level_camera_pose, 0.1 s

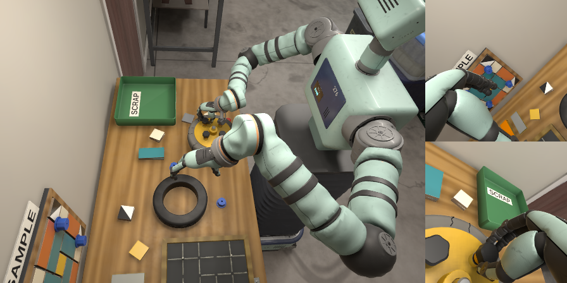R 51 889 707, 0 100 0, -84 0 54, 24, tips 13 21 105, 20 57 106, 6 57 106. L 14 588 305, 0 100 0, 100 0 7, 81, tips 13 10 103, 20 -89 104, 5 -89 105. Base. Camera 1898, 7 83 56, 100 -9 0
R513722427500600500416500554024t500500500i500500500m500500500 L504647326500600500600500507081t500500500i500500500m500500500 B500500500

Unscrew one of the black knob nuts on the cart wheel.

R513722427500600500404500527007t501513496i499491497m500495497
